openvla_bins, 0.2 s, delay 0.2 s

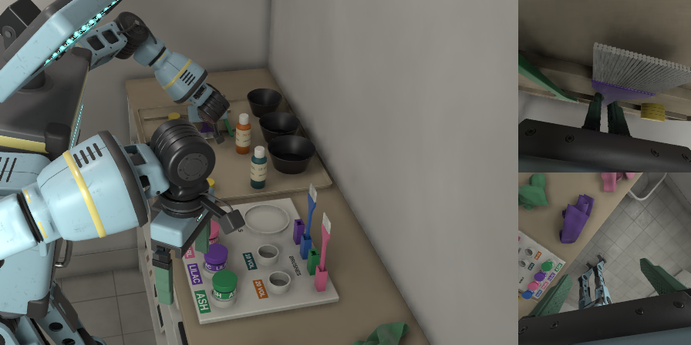R -110 143 1091, -4 81 58, -37 53 -77, 110. L -174 -168 2250, -23 7 97, -97 12 -23, 11. Base. Camera 1194, 4 -81 -58

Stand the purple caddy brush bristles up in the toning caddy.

128 128 128 128 128 128 255 132 107 101 120 121 122 16 128 128 128
